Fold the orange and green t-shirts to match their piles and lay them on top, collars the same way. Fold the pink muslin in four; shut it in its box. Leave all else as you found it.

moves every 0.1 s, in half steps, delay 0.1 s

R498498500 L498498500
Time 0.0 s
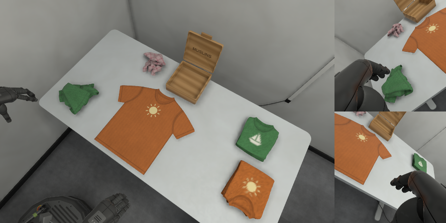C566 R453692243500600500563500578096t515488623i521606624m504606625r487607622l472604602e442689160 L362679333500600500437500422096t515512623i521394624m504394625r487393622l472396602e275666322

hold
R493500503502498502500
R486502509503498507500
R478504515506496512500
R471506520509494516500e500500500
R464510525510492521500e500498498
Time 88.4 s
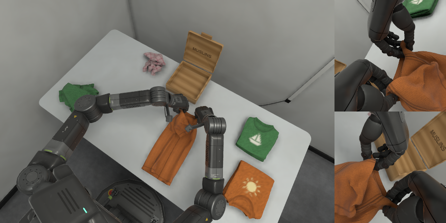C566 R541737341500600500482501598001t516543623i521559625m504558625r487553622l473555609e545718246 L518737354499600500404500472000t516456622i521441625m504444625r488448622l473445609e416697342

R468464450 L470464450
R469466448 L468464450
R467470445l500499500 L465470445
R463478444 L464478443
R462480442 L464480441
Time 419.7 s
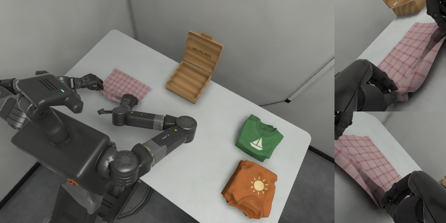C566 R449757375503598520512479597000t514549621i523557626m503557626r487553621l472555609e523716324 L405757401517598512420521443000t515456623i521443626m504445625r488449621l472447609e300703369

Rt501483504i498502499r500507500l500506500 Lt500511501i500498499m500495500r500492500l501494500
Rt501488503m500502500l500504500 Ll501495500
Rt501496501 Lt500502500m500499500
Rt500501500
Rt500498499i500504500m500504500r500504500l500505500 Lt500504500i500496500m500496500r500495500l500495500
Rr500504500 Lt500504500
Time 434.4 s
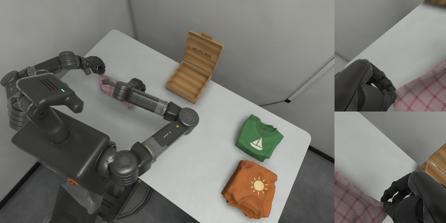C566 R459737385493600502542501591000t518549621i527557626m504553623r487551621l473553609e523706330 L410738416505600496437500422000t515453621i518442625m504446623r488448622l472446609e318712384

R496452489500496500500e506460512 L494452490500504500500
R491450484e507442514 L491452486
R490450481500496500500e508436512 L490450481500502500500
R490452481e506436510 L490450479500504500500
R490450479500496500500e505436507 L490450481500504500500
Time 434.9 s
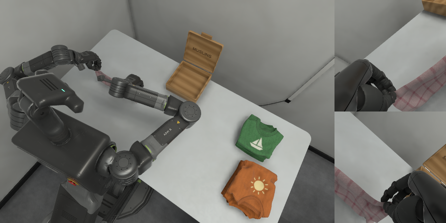C566 R457725382493600502540501592000t518549621i527557626m504553623r487551621l473553609e524692333 L408725413506600496435500424000t515453621i518442625m504446623r488448622l472446609e317707386

R492454482e503440505 L491452484500504500500
R494470488e502460502 L494468488
hold
hold
hold
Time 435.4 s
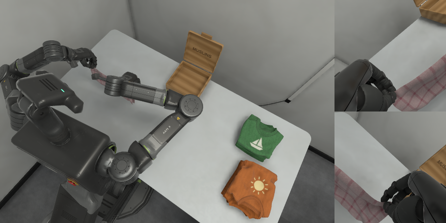C566 R456718379493600502538501592000t518549621i527557626m504553623r487551621l473553609e525684334 L406718411506600496434501425000t515453621i518442625m504446623r488448622l472446609e317704387

hold
hold
hold
hold
R500500498 L500500498
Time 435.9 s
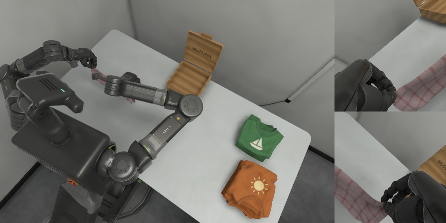C566 R456718379493600502538501592000t518549621i527557626m504553623r487551621l473553609e525684334 L406718411506600496434500425000t515453621i518442625m504446623r488448622l472446609e317704387

R502516498498500502500 L502518500498500502500
R506536501 L503536503495500505500
R508546502495500503500 L505546503495500505500
R509546506495500503500 L508546508495500505500
R519538525493500503500 L519536525495500505500
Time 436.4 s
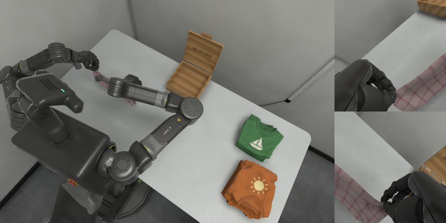C566 R457727380492600499538505592000t518549621i527557626m504553623r487551621l473553609e526689332 L407727412502600492434495425000t515453621i518442625m504446623r488448622l472446609e317707386

R532528546493500503500 L532528546495500505500
R540524558493502503500 L540524558495500505500
R540522558493500503500e505504495 L540522560495500505500
R540522558493500503500e502502498 L538522558495500505500
R540522558495500503500e498506500 L538524558497500505500
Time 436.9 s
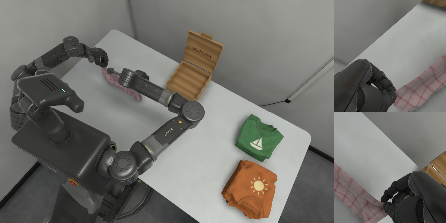C566 R466734394489599491538512592000t518549621i527557626m504553623r487551621l473553609e527692330 L416735426498599485434487426000t515453621i518442626m504446623r488448622l472446609e332713393

R532528550495500503500e495512503 L534528549497500505500
R526534541495500503500 L528532539497500503500
R523538534495500503500 L523538536497500503500
R525538536495500503500 L525538536497500503500
R525538536495500503500 L525538534497500503500
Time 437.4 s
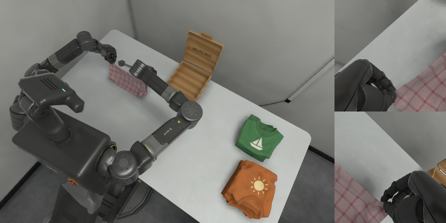C566 R473744406486598486538518591000t518549621i527557626m504553623r487551621l473553609e525696332 L423744438493598481435481427000t515453621i518442626m504446623r488448622l472446609e343716396

R523538534 L523536534497500503500
R520530527 L518530529
R515524522500500500500 L515522522
R512518517 L512518517
R512518517 L512518517
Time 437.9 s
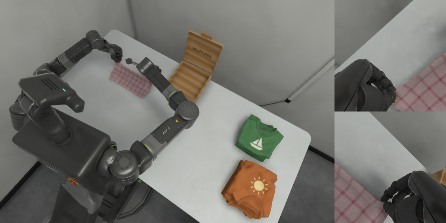C566 R478752413485598484537521590000t518549621i527557626m504553623r487551621l473553609e522699333 L428752445492598480435479427000t515453621i518442626m504446623r488448622l472446609e351717398

R512518517 L512518517
R512518517 L514518518
R511516515 L511514515
R509510512 L509510512
R508508510 L508508510
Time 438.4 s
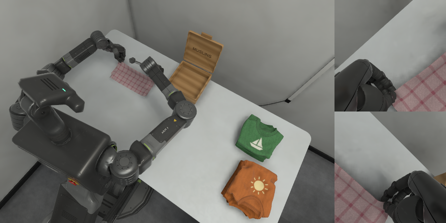C566 R481757418486598484537521591000t518549621i527557626m504553623r487551621l473553609e520701335 L431757450492598480435479427000t515453621i518442626m504446623r488448622l472446609e356718398

R508506508 L506506508
R505504503 L505502505
R502500500 L502500500
hold
hold
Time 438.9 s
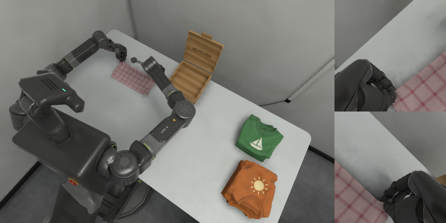C566 R482758419486598484537520591000t518549621i527557626m504553623r487551621l473553609e519702335 L432758451492598480435479427000t515453621i518442626m504446623r488448622l472446609e357718398

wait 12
Rt501520489i493482492 Lt503479489i502518493m500503499
R502498500t499509495i494488495m500499499r500503500l499502500 L502496500t502490495i502512495m500501500r500498500l500497500
Rt498493501i496497498m500505501r500508500l499507500e497492503 Lt500506501i502503499m500496502r500493500l500494500
Rt498487503i498500499m500505502l500505500 L502498500t499512503i502500500m500495502l500494500
R502496500t498480503i498505499m500511502r500508500l500509500 Lt499519503i501495500m500490502r500492500l500492500
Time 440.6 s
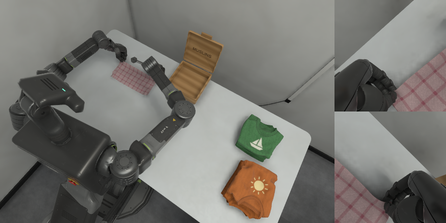C566 R482758420486598484537520590000t516547621i523559626m504555623r487555621l472557609e519701335 L433758452492598480435480427000t516455622i520441626m504445624r488444622l472442609e358718398

Rt499485503i498503500m500507502r500504500l500504500 L502498500t499513503i501497500m500496501r500497500l501496500
R502496500t500489501i499507500m500508501r500507500l500507500 Lt500509501i500494500m500494500r500494500l501493500
Rt500497500i500502500m500503500r500504500 Lt500501500i500498500m500499500r500497500l500497500
R502496500t500498500i501504500m500503500r500505500l500506500 L500496498t500503500i500496500m500496500r500495500l500495500
Rl500503500 L502494500t500501500i500499500m500499500r500498500l500498500
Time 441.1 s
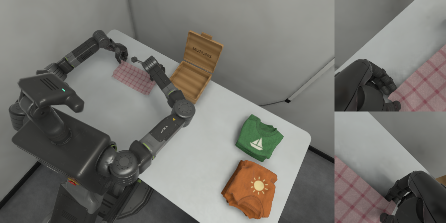C566 R483758420486598484537520591021t515528624i520564625m504565625r487564621l473566609e519701336 L433758452492598480435479427019t515471625i521436626m504436625r488436622l472434609e358718398

R500494500t500497500i500503500m500503500r500504500l500503500 Lt500504500i500496500m500496500r500496500l500496500
R500492500t500498500i500502500l500502500 L502494500t500501500i500498500m500498500r500499500l500498500
R502486500502498498500t500498500i500502500m500502500l500502500 L500486500502502498500t500503500i500497500m500497500r500497500l500497500
R502478498504496499500t500498500i500502500m500502500r500502500l500503500 L500476498503504497500
R502472498507494497500l500502500 L500470498505504497500t500503500i500498500m500498500r500497500l500498500
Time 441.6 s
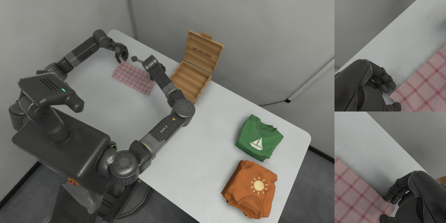C566 R483756421486598485537519591027t515526624i521568625m504568625r487569621l473570609e520700336 L433756453492598481434481427026t515474625i521432626m504432625r488432622l473430609e358717399

R500470498507494497500t500498500i500502500m500502500r500502500l500502500 L502470498505504497500r500499500
R500472498505494497500 L502470500505504497500i500498500m500498500r500498500l500498500
R502474498504494499500 L502472500503504497500r500499500
R500482498 L500482498503502497500
hold
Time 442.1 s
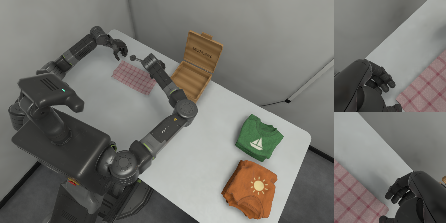C566 R483749421489599489532514594031t514524624i521570625m504570625r487571621l473573609e521697334 L434750453495599484431485429031t515476625i521430626m504430625r488429622l472427609e357715399

hold
hold
R494492501504486499500t501499500m500501500l500501500 L497490487502514498500t500501500i500499500m500499500r500499500l500499500
R489484504506474499500i500501500r500501500 L496484474505528497500t500502500i500498500m500498500r500498500l500498500
R487480505506468499500 L493480470507534495500e472494498
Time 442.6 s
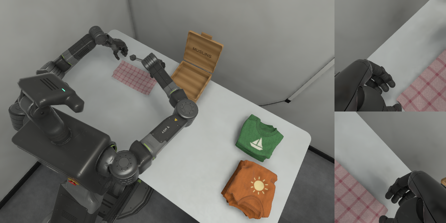C566 R482748422490599490526513596032t515523624i521570625m504571625r487571621l473573609e522697334 L433748452495599486426487434032t515476625i521429626m504429625r488429622l472427609e354716399

R487480505506468499500t500498500i500501500m500501500r500501500l500501500 L495480468507534495500t500502500
R487482505506468499500i500501500r500501500 L495480470507534495500t500502500i500499500m500499500r500499500l500499500
R485484505508468500500i500501500m500501500r500501500l500501500 L495482468507534495500t500502500i500499500m500498500r500499500l500498500
R485484505508468500500 L493482470507534497500i500499500r500499500
R487482503506468499500t500499500i500501500m500501500r500501500l500501500 L493482468507534497500t500502500i500498500r500498500
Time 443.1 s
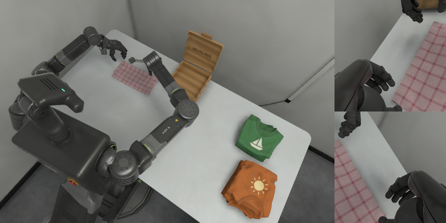C566 R479744424493600493497507600035t515522624i521572625m504572625r487572621l473574609e522697334 L432744444496600495409494459037t515479625i521427626m504427625r488427622l472424609e348715398

R487480503506468499500e500492502 L493480468507534495500l500499500
R485482503508468500500t500499500i500501500m500501500r500501500l500501500e499492504 L495480468505534495500t500502500i500498500m500499500r500498500l500498500
R485482503508468500500 L495480470505534495500
R489482504506470499500 L494484472507532497500l500499500
R493488503504482501500 L496488481504520499500
